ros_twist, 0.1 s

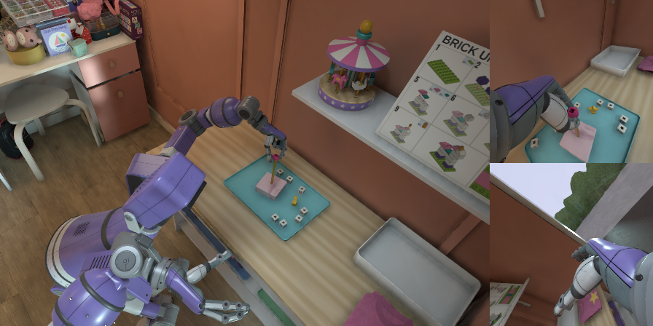R 444 -263 1229, 90 44 -6, 43 -90 -10, 96, tips 15 -12 123, 21 106 124, 4 106 125, -13 107 122. L 530 373 956, 10 -40 -91, -95 -30 3, 11, tips 15 -29 124, 15 -65 125, 7 -45 63, -10 -43 55. Base. Camera 467 -566 1922, -4 68 -74, 99 11 5

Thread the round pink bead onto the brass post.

right_twist: {linear: {x: 0.000, y: 0.000, z: 0.000}, angular: {x: 0.00, y: 0.00, z: 0.00}}
right_gripper: {position: 0.096}
right_thumb: {thumb_x: 0.000, thumb_y: 0.000, thumb_z: 0.000}
right_index: {index_x: 0.000, index_y: 0.000, index_z: 0.000}
right_middle: {middle_x: 0.000, middle_y: 0.000, middle_z: 0.000}
right_ring: {ring_x: 0.000, ring_y: 0.000, ring_z: 0.000}
left_twist: {linear: {x: 0.001, y: 0.002, z: -0.025}, angular: {x: 0.00, y: 0.00, z: 0.00}}
left_gripper: {position: 0.000}
left_thumb: {thumb_x: 0.000, thumb_y: 0.000, thumb_z: 0.000}
left_index: {index_x: 0.000, index_y: 0.000, index_z: 0.000}
left_middle: {middle_x: 0.000, middle_y: 0.000, middle_z: 0.000}
left_ring: {ring_x: 0.000, ring_y: 0.000, ring_z: 0.000}
cmd_vel: {linear: {x: 0.000, y: 0.000}, angular: {z: 0.00}}
